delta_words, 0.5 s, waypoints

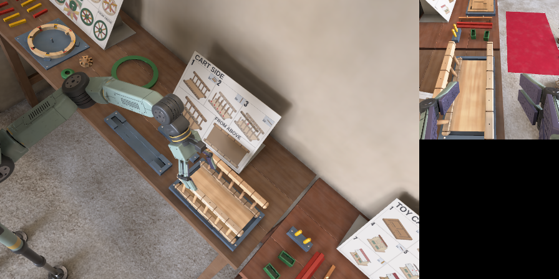R 141 963 445, 51 73 -46, -67 0 -74, 90. Base. Camera 1213, 15 85 51, 99 -17 0

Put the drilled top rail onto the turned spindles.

R left 4 up 8 away 4 tipaway 0 B500500500
